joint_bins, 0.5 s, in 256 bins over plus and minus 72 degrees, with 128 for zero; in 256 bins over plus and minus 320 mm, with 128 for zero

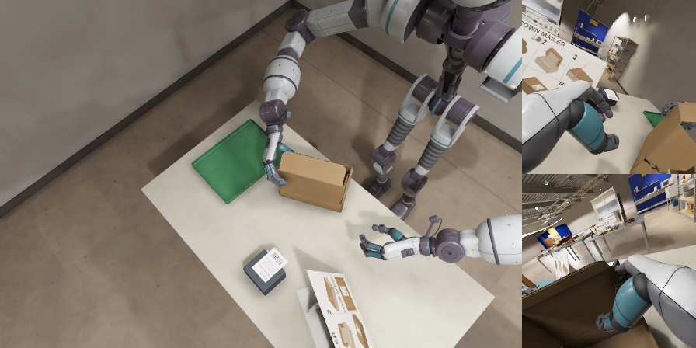R joints 34 57 -35 109 84 -32 38, 642 -175 974, -4 83 -56, 100 4 -2, 64, tips 22 15 153, 30 99 154, 6 100 155. L joints 77 71 -98 111 30 5 105, 606 190 965, 0 -85 -52, -100 3 -5, 40, tips 21 -27 154, 30 -87 154, 6 -87 155. Torso joints 539. Base. Camera 1093 352 2291, -25 -41 -88, -74 67 -10

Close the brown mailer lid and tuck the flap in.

128 128 128 128 128 128 128 213 128 122 128 128 134 128 128 134 128 85 128 171 134 133 123 112 71 128 128 128 128 128 128 128 128 128 128 128 128 128
